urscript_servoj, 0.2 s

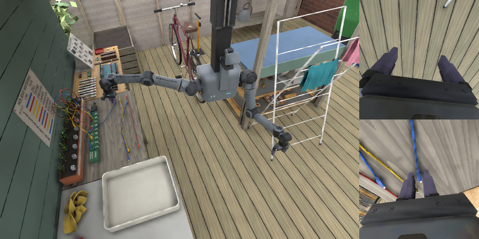R joints 24 118 -129 33 33 81 -57, -123 -895 833, -10 3 -99, -32 -95 0, 21. L joints 14 4 20 84 -8 -99 -12, 495 392 442, 0 0 -100, 0 100 0, 94. Torso joints 103. Base. Camera 1291 -502 1976, -67 7 -74, 20 98 -9
servoj([0.4255, 2.0595, -2.2504, 0.5827, 0.5702, 1.4176, -0.9889]) # right
rq_move(197) # right
servoj([0.2479, 0.0664, 0.3411, 1.4684, -0.1412, -1.7254, -0.2071]) # left
rq_move(0) # left
set_torso([0.103])
set_base([0.000, 0.000, 0.0000])

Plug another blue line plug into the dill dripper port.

servoj([0.4180, 2.0477, -2.2649, 0.6122, 0.5770, 1.3729, -0.9812]) # right
set_base([0.000, 0.000, -0.0001])
